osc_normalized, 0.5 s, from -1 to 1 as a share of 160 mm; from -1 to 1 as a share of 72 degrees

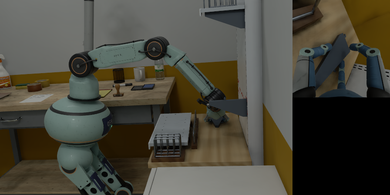R 595 134 787, 1 81 -59, 87 28 41, 56, tips 0 -35 146, 29 17 146, -33 21 147. Base. Camera 593 -1674 1337, -19 96 -23, 98 17 -9

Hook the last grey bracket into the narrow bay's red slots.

[-0.001, 0.000, -0.011, 0.000, 0.000, 0.000, 0.61, 0.000, 0.062, -0.011, -0.062, -0.033, -0.022, 0.059, -0.051, -0.020, 0.000, 0.000, 0.000]
